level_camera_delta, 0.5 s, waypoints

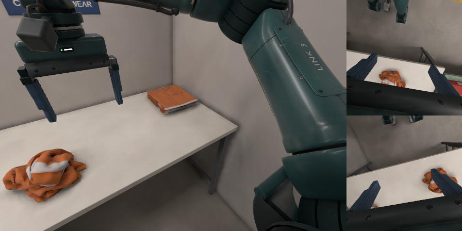R -168 154 260, 0 100 0, -85 0 -52, 110. L -311 155 20, 0 100 0, -85 0 -53, 110. Base. Head -32 34. Camera 1391, 0 56 83, 100 0 0

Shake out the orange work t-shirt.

R500500500 L500500500 B550527500
